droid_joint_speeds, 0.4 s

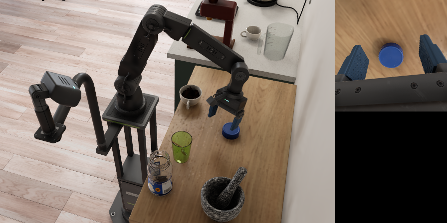R joints -1 18 102 -19 70 -57, 399 -92 1053, -14 -30 -94, -92 40 0, 84. Camera 486 -967 1976, -22 66 -72, 95 31 -1

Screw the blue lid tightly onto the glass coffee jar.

[0.08, 0.16, -0.03, 0.68, -0.47, -0.60, 0.10]
